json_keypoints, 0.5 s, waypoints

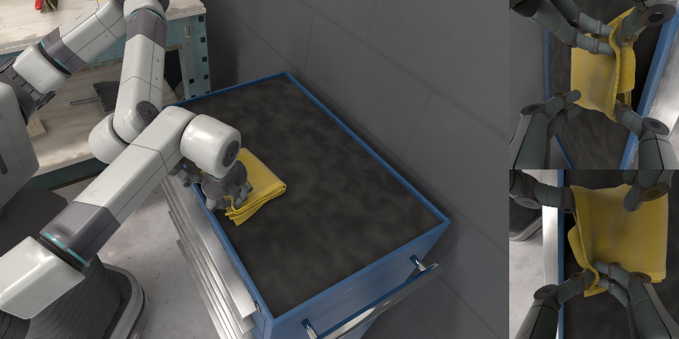R 627 165 990, 2 27 -96, 62 75 22, 0, tips 0 -7 142, 12 8 145, -12 8 145. L 561 228 1014, 54 51 -67, -42 -53 -74, 37, tips 0 28 146, 12 -27 147, -12 -27 147. Camera 789 -273 1605, -17 65 -74, 96 27 3
{"right": {"points": [624.7, 133.4, 1105.4, 620.7, 157.9, 987.6, 633.1, 173.0, 992.0], "thumb": [0.0, -7.4, 142.3], "index": [11.5, 8.1, 145.0], "middle": [-11.5, 8.2, 144.9]}, "left": {"points": [496.2, 166.8, 1094.2, 549.4, 212.4, 992.6, 573.3, 242.9, 1035.1], "thumb": [0.0, 27.7, 145.7], "index": [11.5, -26.8, 146.7], "middle": [-11.5, -26.9, 146.8]}}

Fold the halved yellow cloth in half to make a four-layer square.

{"right": {"points": [626.1, 134.5, 1119.3, 622.1, 159.1, 1001.5, 634.5, 174.1, 1005.9], "thumb": [0.0, 2.6, 137.3], "index": [11.5, -1.8, 141.0], "middle": [-11.5, 0.0, 141.6]}, "left": {"points": [496.4, 166.6, 1094.2, 549.5, 212.2, 992.5, 573.5, 242.8, 1035.2], "thumb": [0.0, 27.6, 145.3], "index": [11.5, -27.5, 146.6], "middle": [-11.5, -27.2, 146.9]}}
